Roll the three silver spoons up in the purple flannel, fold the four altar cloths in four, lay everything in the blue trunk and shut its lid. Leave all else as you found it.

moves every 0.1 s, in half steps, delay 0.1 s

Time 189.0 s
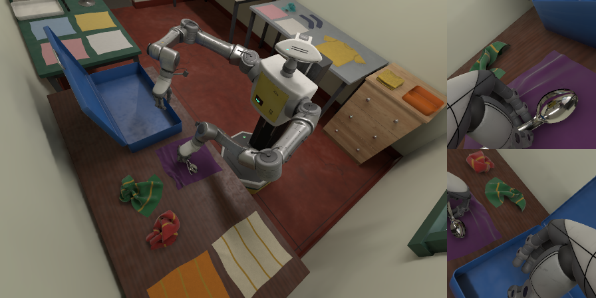C557 R449700439505600507451509413026t515529634i526572635m507572635r490543572e470658543 L479743385500600501585500552008t517462634i526437635m507437635r489455564e568668342

hold
Lr500501506
hold
hold
L501494498
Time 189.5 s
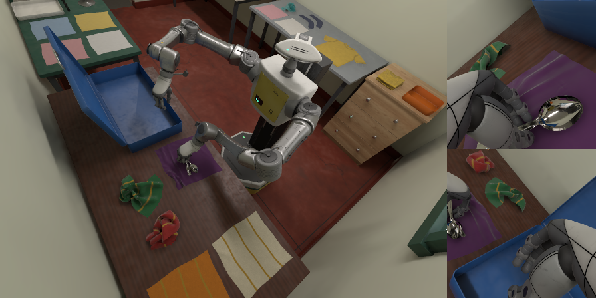C557 R449700439505600507451509413026t515529634i526572635m507572635r490543572e470658543 L479744385500600501585500552012t516463635i526436636m507435636r489457571e568668342

L501490496
L501490496
L498494496
L497498495
L495498493
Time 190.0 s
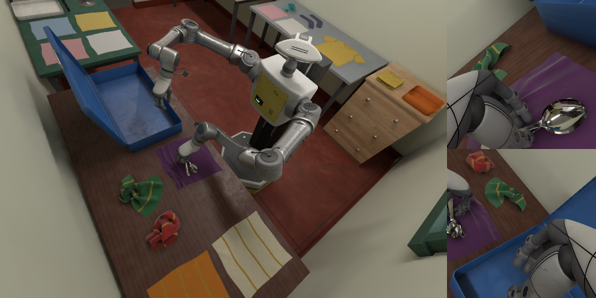C557 R449700439505600507451509413026t515529634i526572635m507572635r490543572e470658543 L478742384500600501585500552012t516464635i526436636m507435636r489457571e568667342

L495498493
L493498492500498500500
L490498490m500501499
L487498490
L487500490
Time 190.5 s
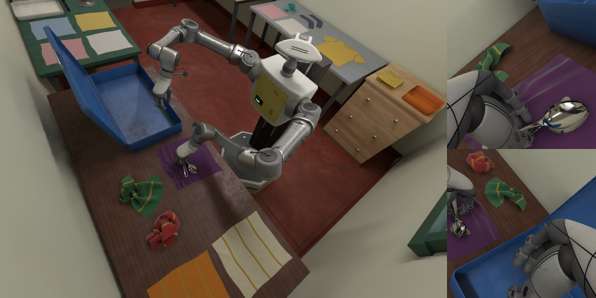C557 R449700439505600507451509413026t515529634i526572635m507572635r490543572e470658543 L476742382500600501585499553012t516464635i526436636m507436635r489457571e567668342

L487500487497498500500
L487498487
L486498486
L492498491t500500499
hold
